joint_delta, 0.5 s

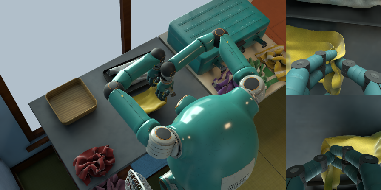R joints 92 37 -80 115 84 -81 7, 345 -8 892, -1 3 -100, 1 100 3, 0, tips 0 -6 144, 12 3 145, -12 3 146. L joints 91 28 -75 90 -97 88 -11, 442 -14 893, 1 3 -100, -1 -100 -3, 0, tips 0 10 144, 12 -2 146, -12 -2 145. Torso joints 474. Base. Camera -393 620 2466, 43 -29 -85, -53 -85 2

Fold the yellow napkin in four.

R503490501495497498508500t500521487i500485491m500481489 L498511501511501500498500t500476487i500520489m500517491 B500500500
